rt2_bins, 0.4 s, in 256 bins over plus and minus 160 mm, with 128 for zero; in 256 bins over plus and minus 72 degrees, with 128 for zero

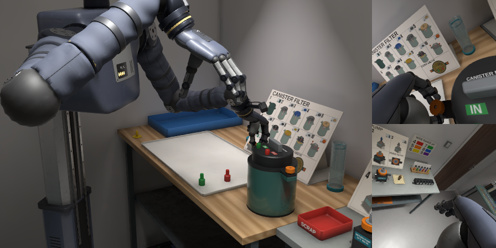R 448 -279 1361, 0 0 -100, 100 0 0, 96, tips 15 -12 123, 21 106 124, 4 106 125, -13 107 122, -28 104 102. L 458 335 1035, 0 0 -100, -51 -86 0, 23, tips 13 -28 125, 24 -66 126, 6 -66 125, -10 -40 66, -21 -39 60. Base. Camera 667 -1116 1578, -29 91 -31, 95 31 -1

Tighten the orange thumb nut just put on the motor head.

0 128 128 128 128 128 128 0 128 128 128 128 128 128 128 128 128 128 128 128 128 128 128 128 129 128 128 128 138 238 129 120 125 128 132 127 128 131 127 128 128 126 128 128 126 128 128 128
